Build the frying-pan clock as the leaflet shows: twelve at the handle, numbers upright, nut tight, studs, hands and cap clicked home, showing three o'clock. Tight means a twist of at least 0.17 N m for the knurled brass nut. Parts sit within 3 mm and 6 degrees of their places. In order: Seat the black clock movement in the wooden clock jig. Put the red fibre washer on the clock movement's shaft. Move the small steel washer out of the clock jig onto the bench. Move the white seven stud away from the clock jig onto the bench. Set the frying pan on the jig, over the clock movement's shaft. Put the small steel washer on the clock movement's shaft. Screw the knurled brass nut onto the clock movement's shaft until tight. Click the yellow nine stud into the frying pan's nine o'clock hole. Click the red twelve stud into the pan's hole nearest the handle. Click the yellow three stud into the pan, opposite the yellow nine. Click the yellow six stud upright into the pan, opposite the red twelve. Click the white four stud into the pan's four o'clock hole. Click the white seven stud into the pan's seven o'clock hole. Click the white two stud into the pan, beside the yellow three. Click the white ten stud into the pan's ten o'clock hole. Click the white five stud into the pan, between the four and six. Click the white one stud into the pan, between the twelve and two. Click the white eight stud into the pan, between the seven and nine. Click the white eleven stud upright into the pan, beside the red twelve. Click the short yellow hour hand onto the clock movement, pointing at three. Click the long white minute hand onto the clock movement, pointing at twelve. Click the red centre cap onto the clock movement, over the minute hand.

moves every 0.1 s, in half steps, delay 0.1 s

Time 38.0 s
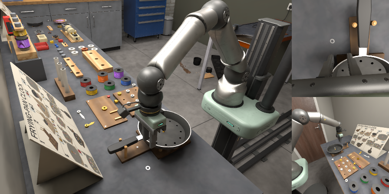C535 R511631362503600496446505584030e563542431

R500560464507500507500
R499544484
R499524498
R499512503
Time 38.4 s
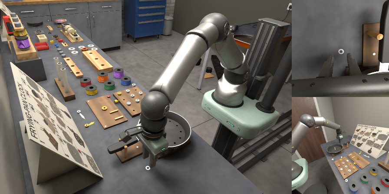C535 R511641357500600500446500584030e561547424

hold
hold
hold
R498506501502500499492
R498516501
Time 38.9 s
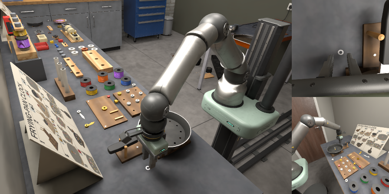C535 R511642357500600499446500584030e561547424

R498528501
R500534500
R499530498e489512498
R500520500e491510501
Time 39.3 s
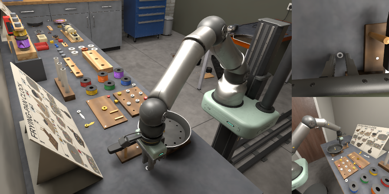C535 R511648357500600500446500584022e559551423

R500508500e496504501
R500504500
hold
hold
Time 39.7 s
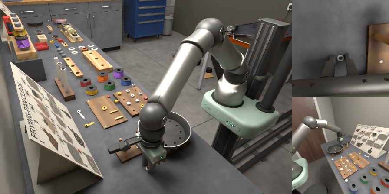C535 R511650357500600500446500584022e558551423

R500502500500500500497
hold
R500502500500498500496
hold
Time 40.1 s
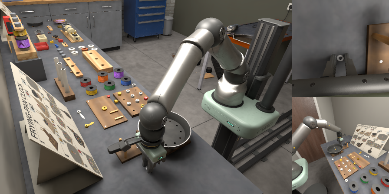C535 R511650357500600500446500584016e558551423

hold
R500502500500500500495
hold
hold
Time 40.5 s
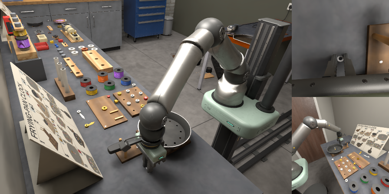C535 R511650357500600500446500584014e558551423

R500492500
R500478500
R501454502
R503434508500500500490
R509422525
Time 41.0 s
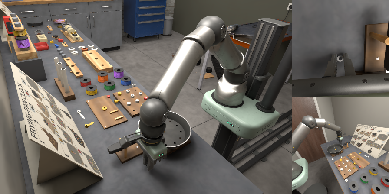C535 R511644357500600500446500584014e560549424

R519422543
R530446567
R535476585
R538496594
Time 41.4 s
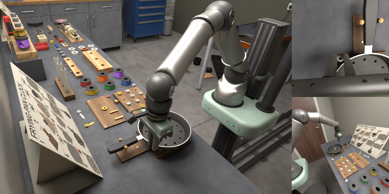C535 R515629367499600500445500584014e567537433

R538506594
R535510585
R528512568
R518512546
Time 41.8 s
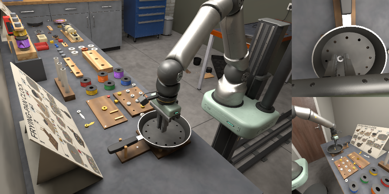C535 R524630387500600500446500584014e577527446

R510510527
R505506511
hold
R500500500
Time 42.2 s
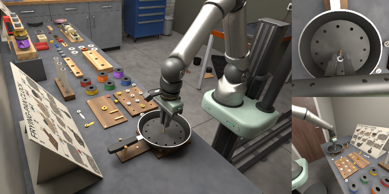C535 R527632394500600500446500584014e579524449

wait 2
R501502497
R501504497
hold
R500502500
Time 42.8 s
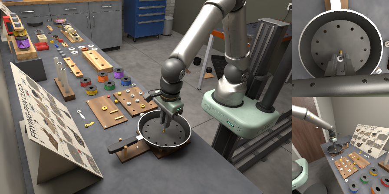C535 R527632393500600500446500584014e579525448

R500510500
R500520500
R500526500
R500530500
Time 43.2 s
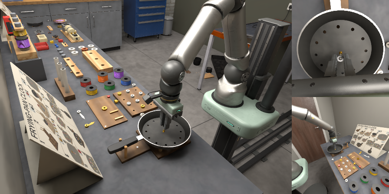C535 R527635393500600500446500584014e578526447

R500528500
R500522500
R500512500
hold
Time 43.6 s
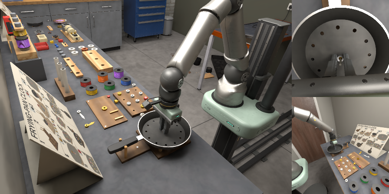C535 R527641393500600500446500584014e575527446

hold
R500500500500502500510
R500500500500502500504
hold
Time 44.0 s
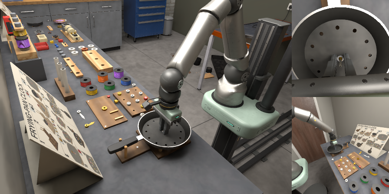C535 R527641393500600500446500584024e575527446

hold
R500500500500500500497
hold
R500498500
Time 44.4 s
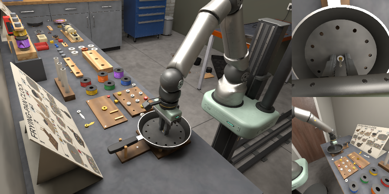C535 R527641393500600500446500584021e575527446

R500486500
R500472500500498500500
R497452502500496500500
R487440506500490500517
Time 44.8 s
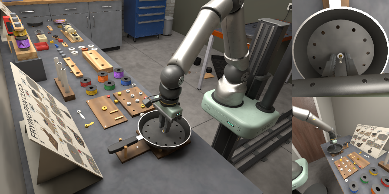C535 R527636393500600500445500584021e577526447

R462456523500470500500
R437484539500450500500
R414504552500432500500e449522531
R404514558500420500500
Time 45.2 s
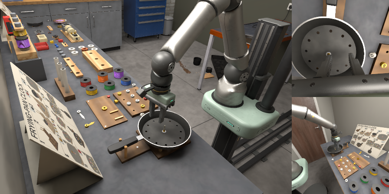C535 R514629401500600500419500559038e573527454

R398518563500418500500
R399518562500418500500
R398516560500416500500
R399518562501416502500
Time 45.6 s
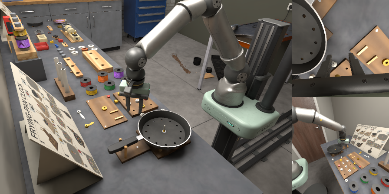C535 R491633415501600500400501499038e558536462

R399518562501416502500
R401518561500418500500
R411522554498426501500
R424526545499438503500
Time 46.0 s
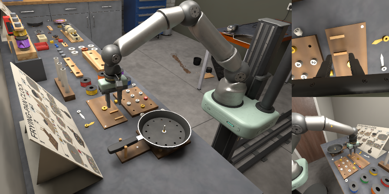C535 R470637429501600500419501441038e545549470

R451526530501460502500
R477522513500480500500
R492512503
R498504501501498502500
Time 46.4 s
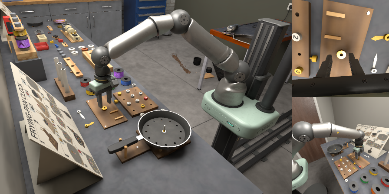C535 R463642433501600500432500426038e540556472

hold
hold
R498510497498500501500
R498520494
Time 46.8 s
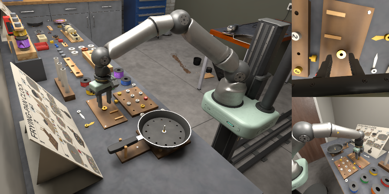C535 R463642433500600500433500426038e540556472

R501524497
R500522500
R500514500
hold
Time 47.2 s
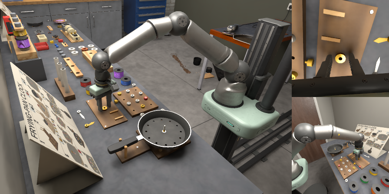C535 R463647433500600500433500426038e538558472

R500500500
R498500501499500498462
hold
hold
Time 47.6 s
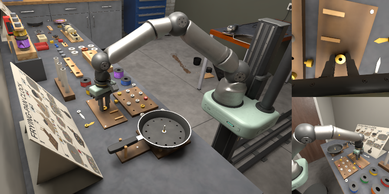C535 R462647433500600500433500426023e538558472

hold
R500498500
R500488500
R502474499
R510454493500496500500
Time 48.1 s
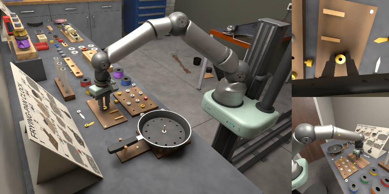C535 R462646433500600499433500426023e538558472

R523438487500490500500
R551444471500476500500
R574460456500464500500e540448507
R589476446500458500500e539452505
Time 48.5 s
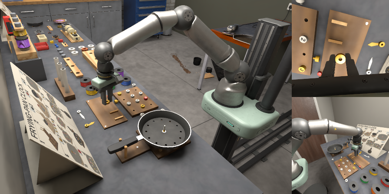C535 R471634428500600499444499417023e546547472

R595490444500456500500e540458500
R597496443500454500500e538464496
R595494444500454500500
R595494444499454498500
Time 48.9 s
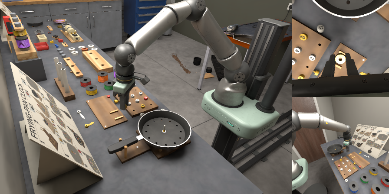C535 R491631415499600500475499403023e555538472

R597496443501454497500
R596496442502456499500
R594494443500456500500
R583496452499460498500
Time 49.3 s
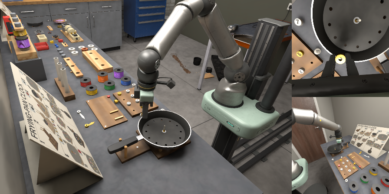C535 R513630402500600500510500401023e562533468

R569500459499468498500
R548504471500478500500
R528506484500486500500
R510504493
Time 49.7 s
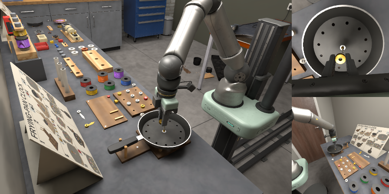C535 R526630394500600500532500405023e564531466

R503502498
hold
hold
R501502502
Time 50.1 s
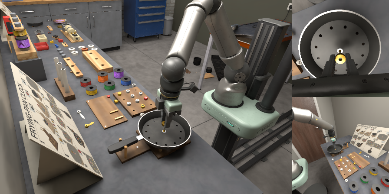C535 R527631393500600500533500406023e564531466

R502504503
hold
R500502500
R500508500
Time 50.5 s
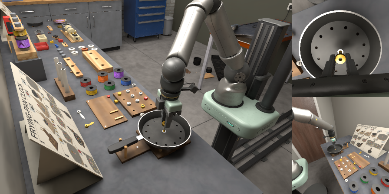C535 R527632394500600500533500406023e564531466

R500518500
R500526500
R500528500
R500524500
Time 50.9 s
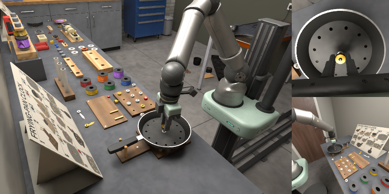C535 R527637394500600500533500406023e562533465

R500520500
R500512500
hold
hold
R500502500501522502500
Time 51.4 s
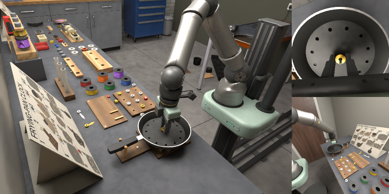C535 R527639394500600500533500406023e560534464

R500502500501550502500
R500502500500576500500
R500502500500596500500
R500502500500606500500
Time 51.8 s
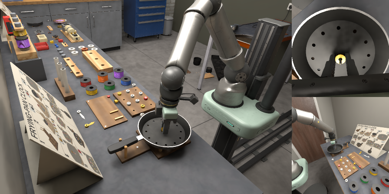C535 R527639394500600500489500401023e565531460

R500502500500606500500
R500502500500606500500
R500502500500606500500
R501502502500608500500e514494481
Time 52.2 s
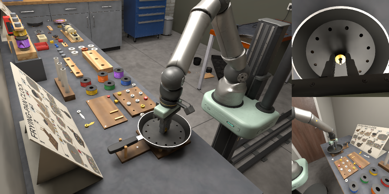C535 R527639393499600500420499440023e570528454

R501502502499606498500
R501502502499606498500
R501502502502606499500
R501502502502606499500
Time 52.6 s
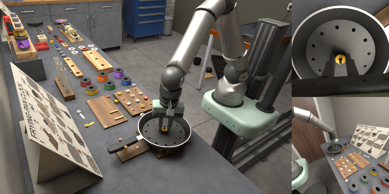C535 R527639393499600500400499508023e573527451

R501502502501606497500
R501502502499606498500
R501502502500606500500
R503502501502606499500
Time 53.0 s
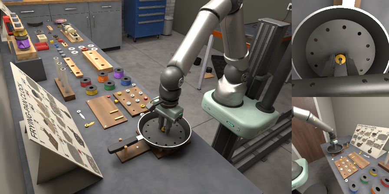C535 R527639394500600500446500584023e578526445

R503502501499606498500
R503502501499606498500
R501502502499606498500
R503502501499606498500
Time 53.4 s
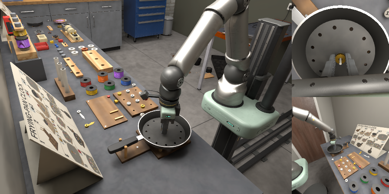C535 R527639394500600500524500597023e581526441

R503502501500606500500
R503502501500606500500
R503502501499606498500
R502502499499606498500
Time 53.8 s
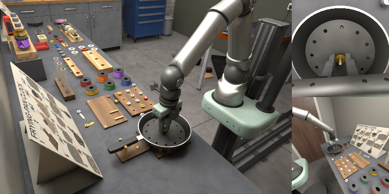C535 R527639394500600499588500548023e585526437

R502502499500606500500
R500502500500606500500e510502486
R500502500500602500500
R500502500500584500500
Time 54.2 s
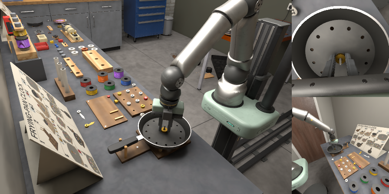C535 R527639394500600499595500470023e588526434

R502502499500560500500
R502502499500532500500
R502502499500510500510
hold
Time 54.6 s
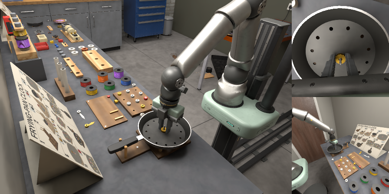C535 R527639394499600500577500436023e589526432

R500500500
hold
R498500501500496500500
R500504500500476500500
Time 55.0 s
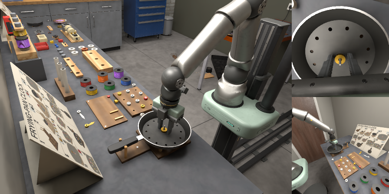C535 R527640394499600500578500437033e589526432

R499506498502452499500
R499504498502424499500
R500500500500402500500
R501498502500394500500
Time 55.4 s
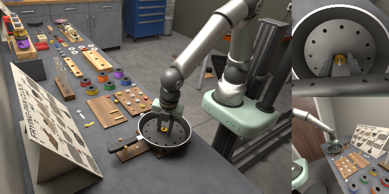C535 R527640394500600500599500487033e586526434

R500500500500392500500
R499500498500392500500
R500500500500392500500
R500500500500392500500
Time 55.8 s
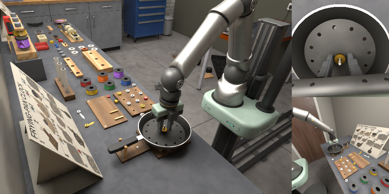C535 R527640394500600500576500565033e583526438

R500500500500392500500
R500500500500392500500
R500500500500392500500e479502523
R500500500500392500500
